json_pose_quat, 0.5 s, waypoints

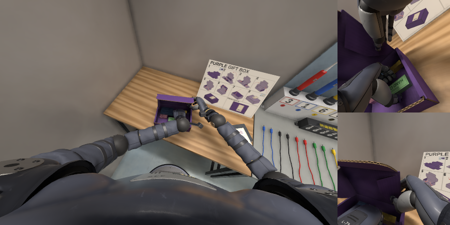R 546 -82 129, 29 67 -68, 93 -4 36, 0, tips 15 45 120, 22 60 125, 5 59 125, -12 58 122, -28 59 109. L 484 -37 32, 11 11 -99, -99 3 -11, 44, tips 15 -17 125, 21 -76 126, 4 -76 125, -13 -77 122, -28 -79 109. Base. Head 5 59. Camera 117 6 723, 52 4 -86, 9 -100 0
{"right": {"position": [0.546, -0.082, 0.129], "rotation": [0.126, -0.612, -0.682, -0.380], "gripper": 0.000, "thumb": [0.015, 0.045, 0.120], "index": [0.022, 0.060, 0.125], "middle": [0.005, 0.059, 0.125], "ring": [-0.012, 0.058, 0.122], "little": [-0.028, 0.059, 0.109]}, "left": {"position": [0.484, -0.037, 0.032], "rotation": [0.077, -0.696, 0.714, 0.001], "gripper": 0.044, "thumb": [0.015, -0.017, 0.125], "index": [0.021, -0.076, 0.126], "middle": [0.004, -0.076, 0.125], "ring": [-0.013, -0.077, 0.122], "little": [-0.028, -0.079, 0.109]}, "base": [0.000, 0.000, 0.000], "head": [0.087, 1.027]}

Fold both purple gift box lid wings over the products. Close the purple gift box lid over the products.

{"right": {"position": [0.546, -0.082, 0.128], "rotation": [0.128, -0.613, -0.682, -0.378], "thumb": [0.014, 0.075, 0.100], "index": [0.020, 0.039, 0.116], "middle": [0.005, 0.050, 0.120], "ring": [-0.011, 0.049, 0.119]}, "left": {"position": [0.476, -0.036, 0.110], "rotation": [0.150, -0.572, 0.803, -0.077], "gripper": 0.058, "thumb": [0.015, -0.011, 0.125], "index": [0.021, -0.084, 0.126], "middle": [0.004, -0.083, 0.125], "ring": [-0.013, -0.083, 0.122], "little": [-0.027, -0.086, 0.109]}}
